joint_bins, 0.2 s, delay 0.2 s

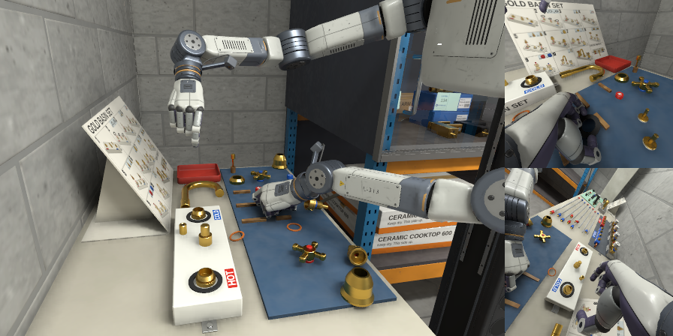R joints 68 28 -65 56 99 -74 -66, 653 -151 212, 0 -1 -100, 8 100 -1, 40, tips 15 9 117, 15 85 117, 6 43 75, -10 40 66, -22 39 60. L joints 23 7 -63 79 16 -33 54, 450 -169 10, -13 -54 -83, -95 32 -6, 25, tips 16 -19 107, 16 -75 107, 6 -44 70, -10 -40 62, -21 -40 57. Torso joints 899. Base. Camera 680 586 416, -20 -92 -35, -98 21 2

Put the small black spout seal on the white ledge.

128 127 128 127 128 128 127 106 128 128 128 128 128 128 128 128 128 128 128 128 128 128 128 138 136 127 141 137 115 130 62 128 128 128 128 128 128 128 128 128 128 128 128 128 128 128 129 128 128 128
